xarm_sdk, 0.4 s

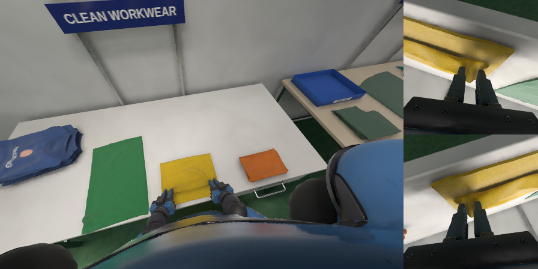R 299 -115 861, 74 19 -64, -9 98 19, 16. L 296 110 860, 74 -17 -64, 7 98 -18, 22. Base. Head -12 55. Camera 101 -15 1596, 56 -12 -82, -21 -98 0
right.set_servo_cartesian([298.5, -115.1, 860.7, 163.8, 48.0, 173.3])
right.set_gripper_position(146)
left.set_servo_cartesian([296.0, 109.9, 860.3, -164.1, 47.9, -172.2])
left.set_gripper_position(202)
base.move(0.0, 0.0, 0.0)
head.move(-12.1, 55.0)

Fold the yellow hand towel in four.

right.set_servo_cartesian([288.7, -122.5, 871.9, 165.3, 44.1, 174.4])
right.set_gripper_position(318)
left.set_servo_cartesian([285.3, 117.4, 871.4, -165.6, 44.3, -173.2])
left.set_gripper_position(318)
base.move(0.0, 0.1, 0.0)
